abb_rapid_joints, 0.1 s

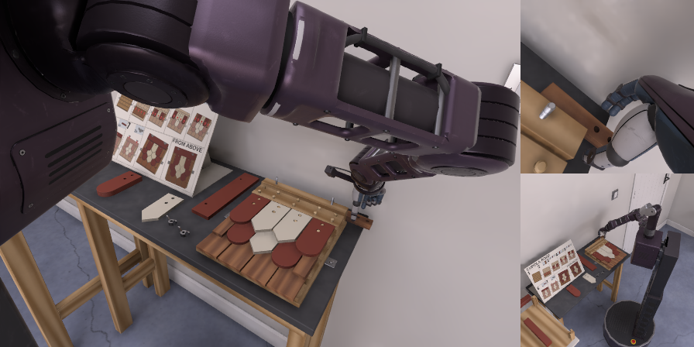R joints 50 70 -86 82 36 -32 71, 477 -448 42, 0 0 -100, 92 -40 0, 52, tips 12 7 105, 20 72 106, 6 71 105, -8 34 55, -18 33 50. Torso joints 767. Base. Camera -153 -272 475, 86 11 -50, 16 -98 6
MoveAbsJ [49.8,70.2,-85.7,81.7,36.3,-31.9,70.8], vmax, fine, tool0;
g_MoveTo 51.5;
Set_thumb [12.4,7.3,104.8];
Set_index [19.6,71.6,105.7];
Set_middle [5.5,71.3,105.3];
Set_ring [-8.2,33.8,55.4];
Set_little [-17.8,33.3,50.1];
Set_torso [767.4];
Set_base [0.0,0.0,0.0];

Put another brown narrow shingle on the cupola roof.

MoveAbsJ [49.4,69.3,-85.5,80.4,36.1,-31.9,71.3], vmax, fine, tool0;
g_MoveTo 43.6;
Set_thumb [12.5,11.1,104.8];
Set_index [19.6,66.8,105.7];
Set_middle [5.5,65.9,105.3];
Set_ring [-9.0,33.8,55.4];
Set_little [-17.6,33.3,50.1];
